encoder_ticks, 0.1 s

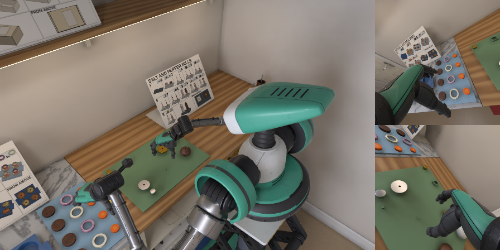R joints 64 15 -65 107 35 -88 49, 457 88 94, -2 1 -100, 90 43 -1, 75, tips 15 1 124, 24 92 126, 6 92 126, -10 40 66, -21 39 60. L joints -4 55 56 126 64 -108 16, 342 480 239, 0 0 -100, -96 -26 0, 96, tips 15 12 123, 21 -106 124, 4 -106 125, -13 -107 122, -28 -104 102. Torso joints 264. Base. Camera -231 654 1037, 52 -55 -65, -73 -69 0
2773,2221,1309,3266,2441,1043,2611,75,15,1,124,24,92,126,6,92,126,-10,40,66,-21,39,60,2007,2677,2680,3485,2771,822,2232,96,15,12,123,21,-106,124,4,-106,125,-13,-107,122,-28,-104,102,264,0,0,2048

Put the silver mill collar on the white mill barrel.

2789,2142,1271,3180,2457,1117,2541,76,15,1,124,24,92,126,6,92,126,-10,41,66,-21,39,60,2006,2676,2680,3485,2770,822,2231,96,15,12,123,21,-106,124,4,-106,125,-13,-107,122,-28,-104,102,264,0,0,2048
